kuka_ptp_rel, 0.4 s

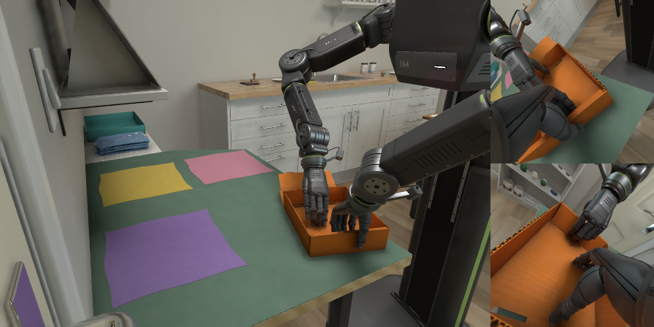R joints 67 21 -116 93 44 -24 26, 404 40 14, 1 0 -100, 29 96 0, 81, tips 12 -11 103, 18 89 104, 3 89 105, -10 90 103, -23 86 87. L joints 79 47 -127 100 -79 29 122, 391 183 25, 2 17 -98, 10 98 18, 20, tips 13 -24 104, 18 -56 105, 3 -58 105, -10 -56 102, -23 -55 92. Torso joints 799. Base. Camera 768 672 435, -24 -90 -37, -97 26 -1

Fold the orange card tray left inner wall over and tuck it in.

R: PTP_REL {A1 -0.03, A2 0.03, A3 0.05, A4 0.07, A5 -0.11, A6 -0.07, A7 0.05}
R: GRIP(80.3)
R: SET_middle({middle_x 0.9, middle_y 1.2, middle_z 0.4})
L: PTP_REL {A1 0.11, A2 0.60, A3 0.16, A4 0.11, A5 0.36, A6 0.35, A7 -0.71}
L: GRIP(2.3)
L: SET_middle({middle_x 0.7, middle_y 1.3, middle_z -0.6})
